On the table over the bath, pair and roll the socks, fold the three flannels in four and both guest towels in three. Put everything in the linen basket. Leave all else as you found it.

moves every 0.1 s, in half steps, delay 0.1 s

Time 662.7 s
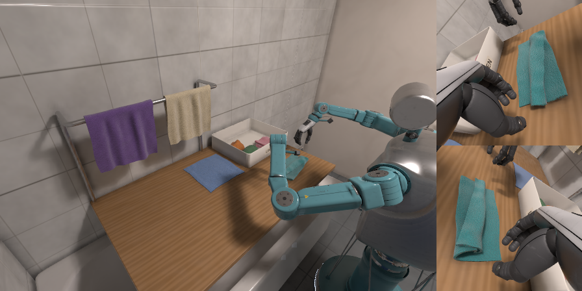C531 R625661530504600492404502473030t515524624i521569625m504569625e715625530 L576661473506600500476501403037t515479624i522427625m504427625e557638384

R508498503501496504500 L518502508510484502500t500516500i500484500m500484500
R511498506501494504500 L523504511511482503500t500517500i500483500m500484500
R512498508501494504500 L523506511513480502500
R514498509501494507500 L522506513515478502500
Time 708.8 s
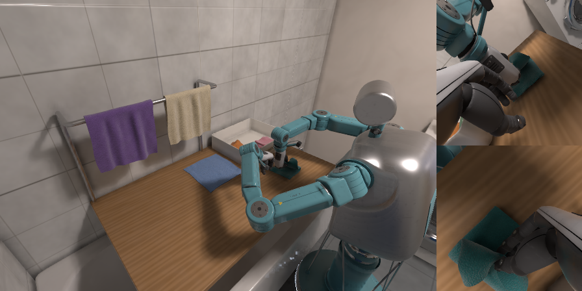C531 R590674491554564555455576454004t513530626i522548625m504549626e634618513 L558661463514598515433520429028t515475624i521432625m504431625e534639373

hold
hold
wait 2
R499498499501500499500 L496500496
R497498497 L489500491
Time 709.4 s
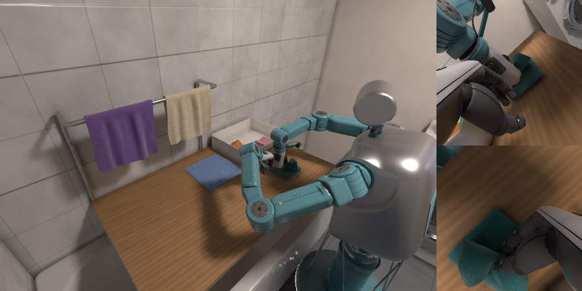C531 R590674491554564555455577454004t513530626i522548625m504549626e633618513 L558661463514598515433520429028t515475624i521432625m504431625e534639373

R495500494503500497500 L484500485501500499500
R493500493503500497500 L480500483
R493498493504500496500 L477500480501500499500
R493498493504500496500 L477500480501500499500
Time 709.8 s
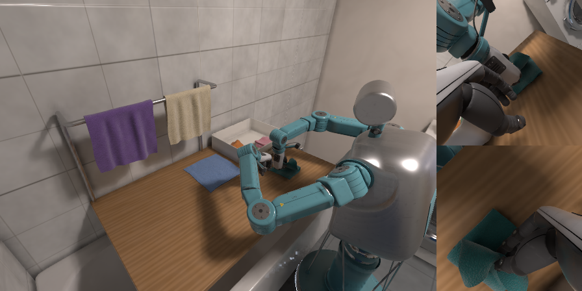C531 R588674490555562556456578456004t513530626i522548625m504549626e631618510 L554661460515598516433521429028t515475624i521432625m504431625e534638369

R493498493504500496500 L477500480501500499500
R493498493503500497500 L477500480501500499500
R493498493503498497500 L480500480501500499500
R495498494503500497500 L483500483
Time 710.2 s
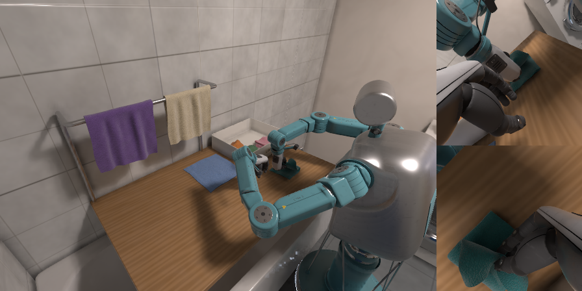C531 R587673488556559558458581458004t513530626i522548625m504549626e629618506 L549661456516597517433523429028t515475624i521432625m504431625e535637365

R496500496503500497500 L485500486501500499500
R497500497 L489500491
hold
hold
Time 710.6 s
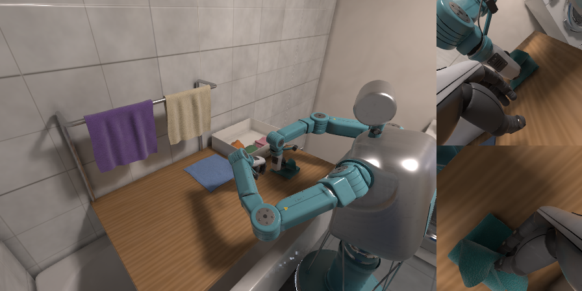C531 R586673487557557559460582459004t513530626i522548625m504549626e628618505 L547661453516597518434524429028t515475624i521432625m504431625e535636363

hold
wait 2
L503500500
hold
hold
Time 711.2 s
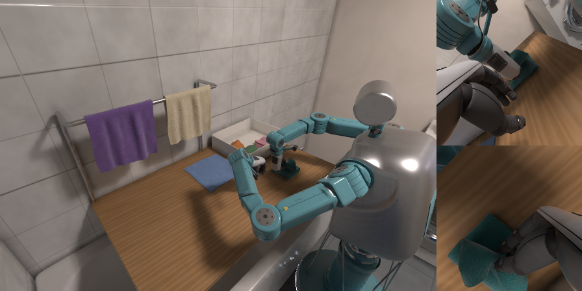C531 R586673487557557559460582459004t513530626i522548625m504549626e628618505 L547661453516597518434524429028t515475624i521432625m504431625e535636363

hold
R499498499497500503500t503516496i499495498m501499499
R496494496493500507500t502507498i500506501m500508500
R496492496491500508500t502497498i500518501m500514500
R496494496491500508500t502493498m500518500
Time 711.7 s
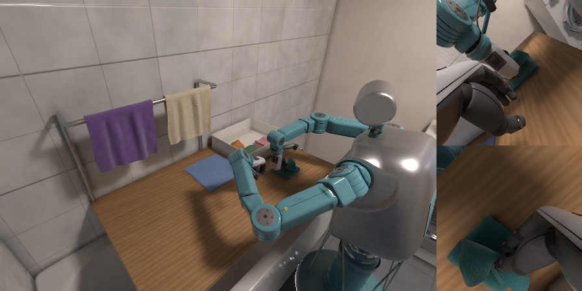C531 R586672487555562556457578456010t514531625i522554627m504557625e629617506 L547661453516597518434524429028t515475624i521432625m504431625e536636363

R495494494491500508500t501491499i499517498m500515500
R496494496491500508500t500495500m500508500
R499496499494500505500i500505500
hold
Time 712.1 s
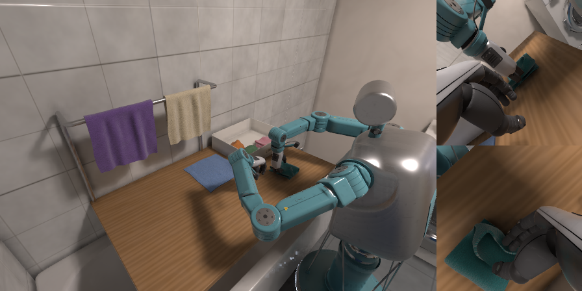C531 R585671486551568553453573451033t515523624i521571625m504571625e631617509 L547661453516597518434524429028t515475624i521432625m504431625e536636363

hold
hold
hold
R492494494496500504500t500496500i500505500m500505500
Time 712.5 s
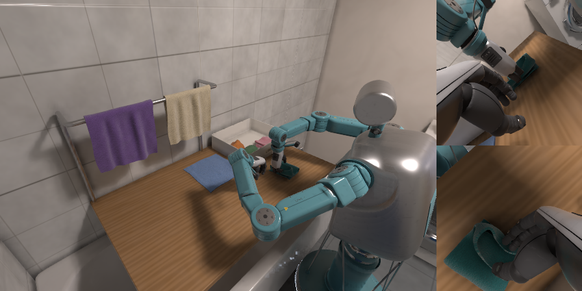C531 R585671486551568552453573451033t515523624i521570625m504571625e631617509 L547661453516597518434524429028t515475624i521432625m504431625e536636363

R485484486490500509500t500492500i500508500m500508500
R483474481485500516500t500493500
R481468479480500520500e515484519
R485466486477500523500e521480529
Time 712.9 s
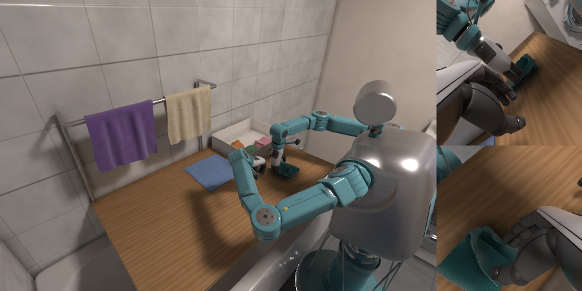C531 R581667482543578545445562444047t515516624i521578626m504578626e632616511 L547661453516597518434524429028t515475624i521432625m504431625e536636363

R493466495475500523500e532488541
R504466504473500524500
R511464512473500524500 L500500500
R519468518475500523500
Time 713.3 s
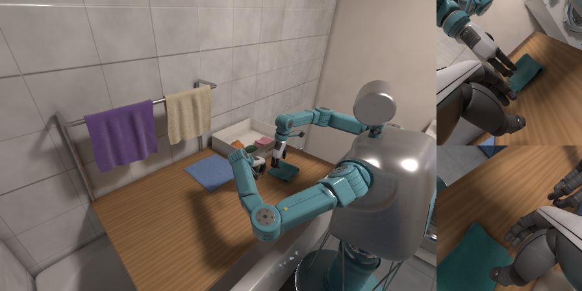C531 R580660481528592529436540434048t515515624i521578626m504578626e641615521 L547661453516597518434524429028t515475624i521432625m504431625e535636363

R523472523476500524500
R525478525476502524500
R528486528475500523500
R533496534476500521500
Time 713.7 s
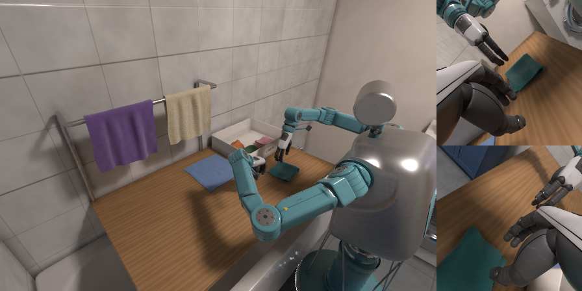C531 R585655486510599511431515429048t515515624i521578626m504578626e656621532 L547661453516597518434524429028t515475624i521432625m504431625e535636363

R539502540478500520500
R543506542479500519500
R544508544482500516500e585530523
R543510542485500513500
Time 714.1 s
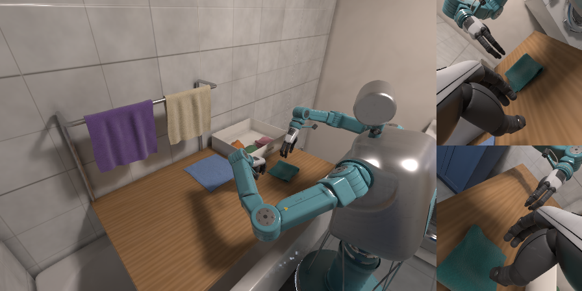C531 R593656494496600496430494429048t515515624i521578626m504578626e675629539 L547661453516597518434524429028t515475624i521432625m504431625e536636363

R542512541487500512500
R538516536488500511500
R534516532491500508500
R526512523494500505500
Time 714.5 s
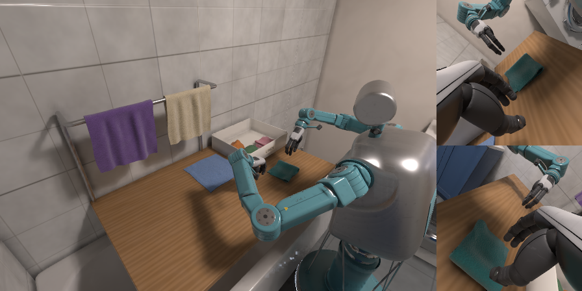C531 R601659502487598488431482430048t515515624i521578626m504578626e689634540 L547661453516597518434524429028t515475624i521432625m504431625e536636363

R516508515496500504500
R508506509
R503502503
R500500500499500499500
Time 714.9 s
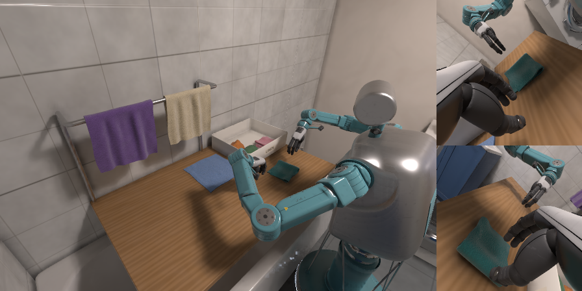C531 R604660504485598486431479430048t515515624i521578626m504578626e693636540 L547661453516597518434524429028t515475624i521432625m504431625e536636363

hold
hold
R491500490501500499500i500499500m500499500
R480502478504500496500
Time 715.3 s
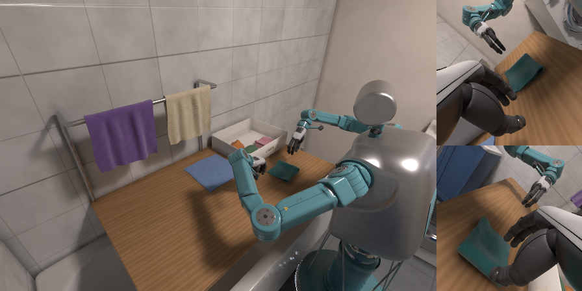C531 R603660503486598485431480430048t515515624i521578626m504578626e692636540 L547661453516597518434524429028t515475624i521432625m504431625e536636363

R469504466507498493500
R461506457510498491500t500501500
R457508452512500489500
R457512452512500489500e428482489
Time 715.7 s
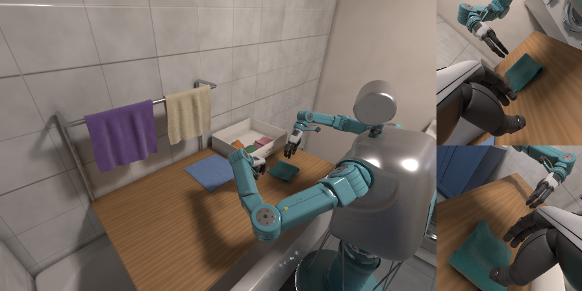C531 R596661495493599492431489429047t515516624i521578626m504578626e679634539 L547661453516597518434524429028t515475624i521432625m504431625e536636363

R457518452512498489500
R457524452513498488500
R460528452515500487500
R461532454515500487500
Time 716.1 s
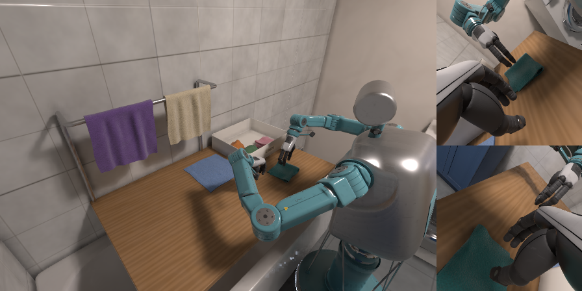C531 R587666485503600502431503428047t515516624i521578626m504578626e663631534 L547661453516597518434524429028t515475624i521432625m504431625e535636363

R464540460515500487500
R469546466513500488500
R479548476512500492500
R491546487509500495500
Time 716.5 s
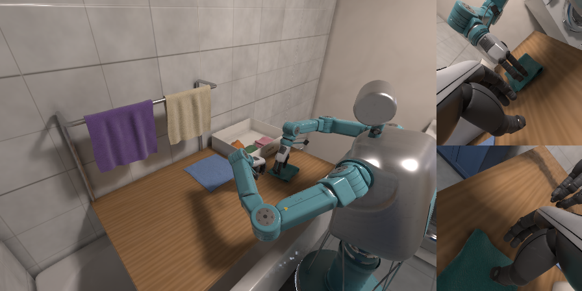C531 R581676478512599512432517428047t515516624i521578626m504578626e651632527 L547661453516597518434524429028t515475624i521432625m504431625e536636363

R496536496504500496500
R499526499
R500514500
hold
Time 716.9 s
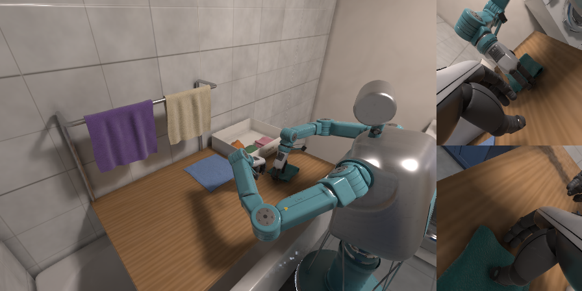C531 R580681477514598514433520429047t515516624i521578626m504578626e649634526 L547661453516597518434524429028t515475624i521432625m504431625e536636363

hold
hold
R501500501501500499500t500505500i500495500m500495500
R503500503
R503500503503500497500t500505500i500494500m500495500
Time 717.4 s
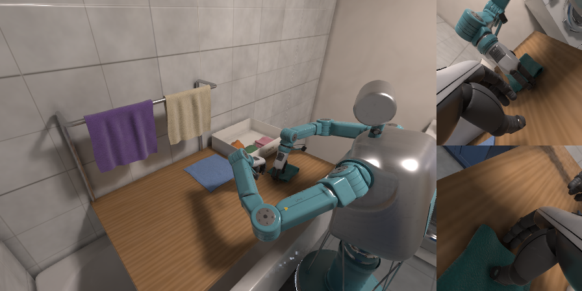C531 R581681478514598515433520429041t515518624i521574626m504574626e649634526 L547661453516597518434524429028t515475624i521432625m504431625e536636363

R503500503t500504500i500494500m500495500
R503500503503500497500t500504500i500494500m500495500
R504500504503500497500t500505500i500494500m500494500
R503500503503500497500t500505500i500494500m500494500
